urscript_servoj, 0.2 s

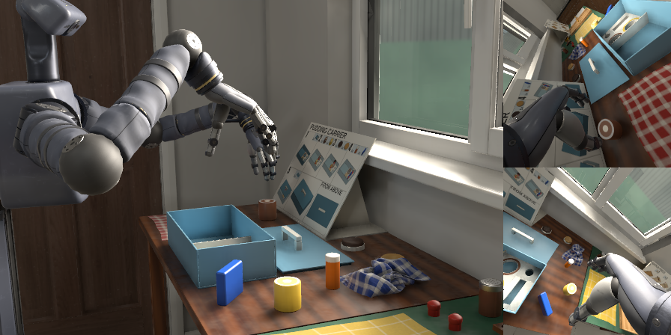R joints 73 74 -37 125 79 -97 44, 443 -325 315, 0 0 -100, 100 0 0, 96, tips 15 -12 123, 21 106 124, 4 106 125, -13 107 122, -28 104 102. L joints 64 44 -48 77 92 -79 -56, 614 243 145, 13 2 -99, -21 98 -1, 74, tips 15 -2 124, 23 -92 125, 6 -91 125, -10 -40 66, -22 -39 60. Torso joints 615. Base. Camera 224 -1504 508, 20 96 -19, 98 -21 -3
servoj([1.2671, 1.2975, -0.6424, 2.1851, 1.3873, -1.6951, 0.7651]) # right
rq_move(0) # right
set_thumb([0.015, -0.012, 0.123]) # right
set_index([0.021, 0.106, 0.124]) # right
set_middle([0.004, 0.106, 0.125]) # right
set_ring([-0.013, 0.107, 0.122]) # right
set_little([-0.028, 0.104, 0.102]) # right
servoj([1.1102, 0.7633, -0.8350, 1.3478, 1.6054, -1.3852, -0.9775]) # left
rq_move(58) # left
set_thumb([0.015, -0.002, 0.124]) # left
set_index([0.023, -0.092, 0.125]) # left
set_middle([0.006, -0.091, 0.125]) # left
set_ring([-0.010, -0.040, 0.066]) # left
set_little([-0.022, -0.039, 0.060]) # left
set_torso([0.615])
set_base([0.000, 0.000, 0.0000])

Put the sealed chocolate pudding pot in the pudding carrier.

servoj([1.2676, 1.2964, -0.6428, 2.1846, 1.3869, -1.6961, 0.7652]) # right
servoj([1.0813, 0.7400, -0.8373, 1.2610, 1.6251, -1.3994, -1.1416]) # left
set_index([0.024, -0.092, 0.125]) # left
set_ring([-0.010, -0.040, 0.067]) # left
set_little([-0.021, -0.040, 0.060]) # left
